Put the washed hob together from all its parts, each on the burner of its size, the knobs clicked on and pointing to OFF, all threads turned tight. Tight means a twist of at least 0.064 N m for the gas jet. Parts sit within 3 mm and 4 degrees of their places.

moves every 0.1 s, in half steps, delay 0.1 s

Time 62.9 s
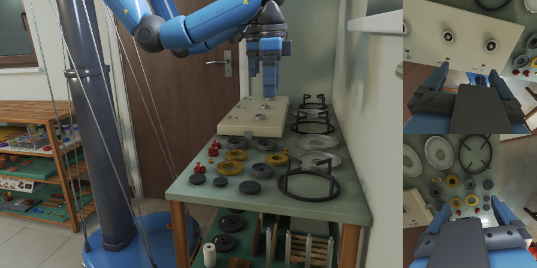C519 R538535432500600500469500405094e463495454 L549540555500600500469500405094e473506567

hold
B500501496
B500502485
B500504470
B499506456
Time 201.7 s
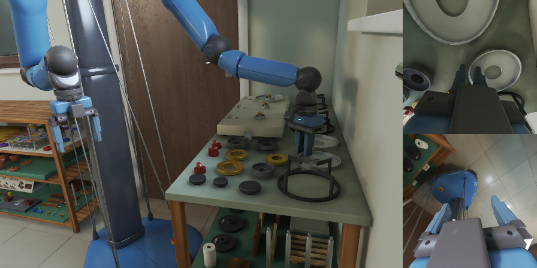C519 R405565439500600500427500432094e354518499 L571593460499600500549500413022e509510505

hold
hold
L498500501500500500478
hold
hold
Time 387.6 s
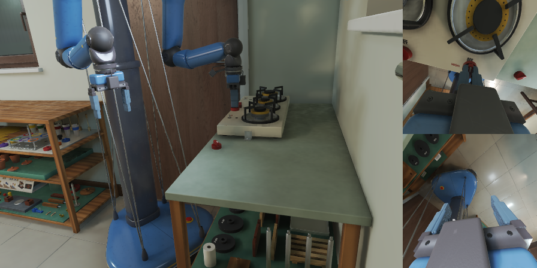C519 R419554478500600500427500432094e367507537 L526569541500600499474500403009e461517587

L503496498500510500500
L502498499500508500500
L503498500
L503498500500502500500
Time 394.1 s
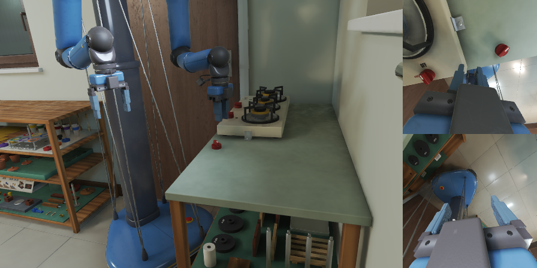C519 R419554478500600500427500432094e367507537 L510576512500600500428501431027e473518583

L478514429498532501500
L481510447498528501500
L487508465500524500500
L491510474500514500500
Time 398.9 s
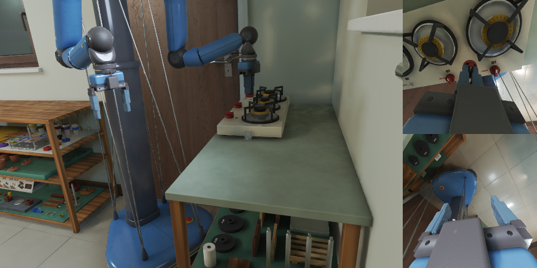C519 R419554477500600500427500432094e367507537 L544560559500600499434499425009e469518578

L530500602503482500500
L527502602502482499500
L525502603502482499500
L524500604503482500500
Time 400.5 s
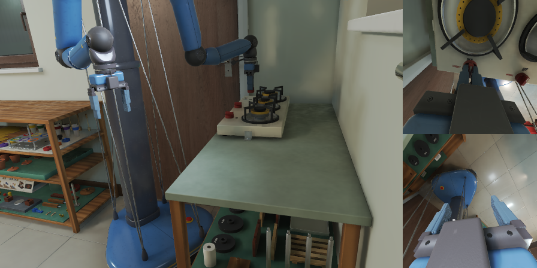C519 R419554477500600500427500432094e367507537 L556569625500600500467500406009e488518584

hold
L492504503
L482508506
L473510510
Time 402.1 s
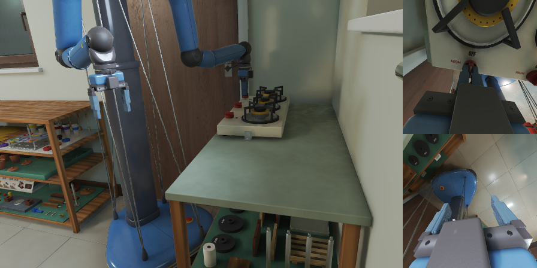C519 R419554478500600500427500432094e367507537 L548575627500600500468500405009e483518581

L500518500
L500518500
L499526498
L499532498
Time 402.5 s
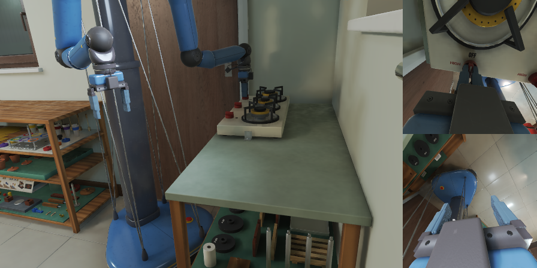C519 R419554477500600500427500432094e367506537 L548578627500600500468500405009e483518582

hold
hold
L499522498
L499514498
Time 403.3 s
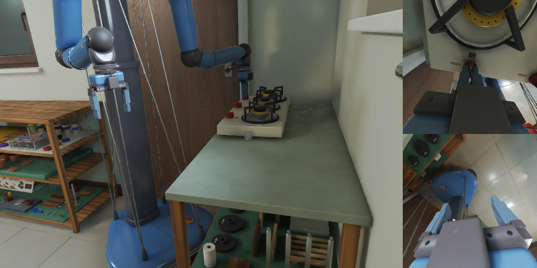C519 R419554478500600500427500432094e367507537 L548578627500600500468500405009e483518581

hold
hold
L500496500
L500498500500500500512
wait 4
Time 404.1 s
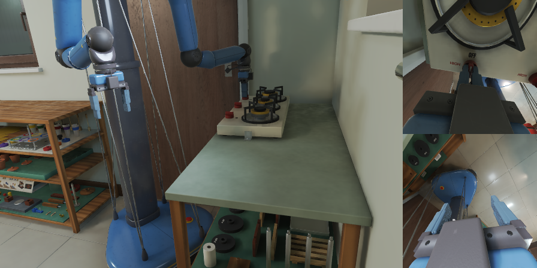C519 R419554478500600500427500432094e367507537 L548578627500600500468500405014e483518581

hold
hold
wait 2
L497490500
L493476500
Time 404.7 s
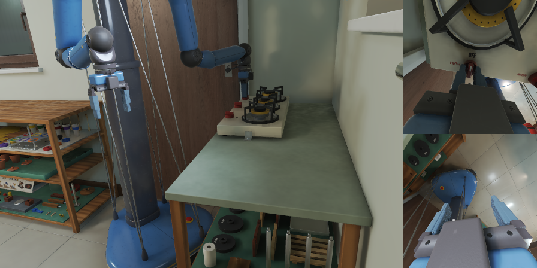C519 R419554478500600500427500432094e367507537 L548578627500600500468500405021e483518581

L479460508
L459450515
L439448522
L426450524
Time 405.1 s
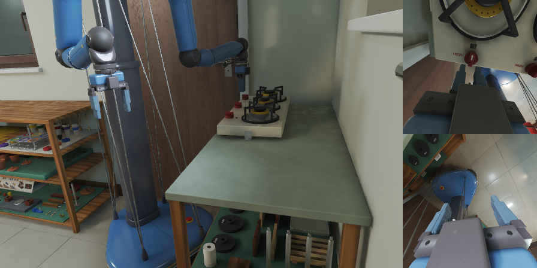C519 R419554478500600500427500432094e367507537 L544569629500600500468500405021e480518580

L428454523
L437462522
L455474516
L474484509
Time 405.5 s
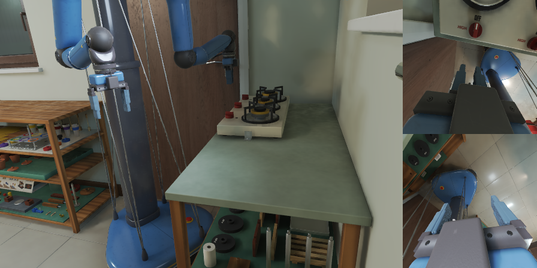C519 R419554478500600500427500432094e367507537 L528559634501600500468500405021e476519576

L489494505
L497498502
hold
hold
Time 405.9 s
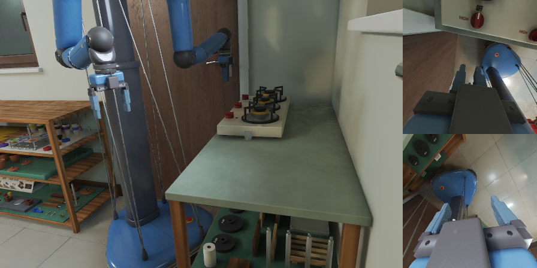C519 R419554478500600500427500432094e367507537 L525557635500600500468500405021e475519576

hold
hold
hold
hold
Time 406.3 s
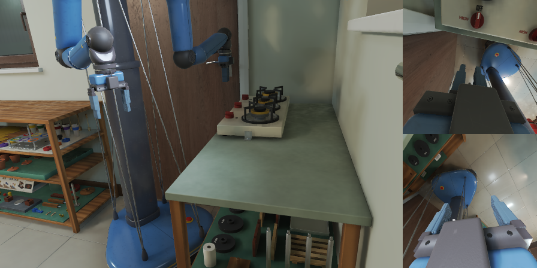C519 R419554477500600500427500432094e367507537 L525557635500600500468500405021e475519576

hold
hold
hold
hold
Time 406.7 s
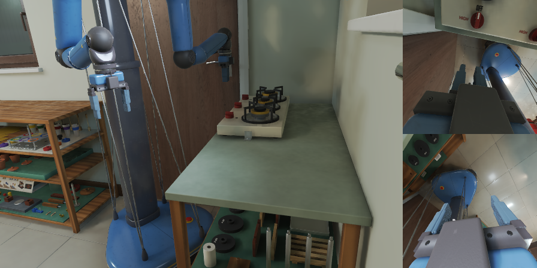C519 R419554478500600500427500432094e367507537 L525557635500600500468500405021e475519576

done
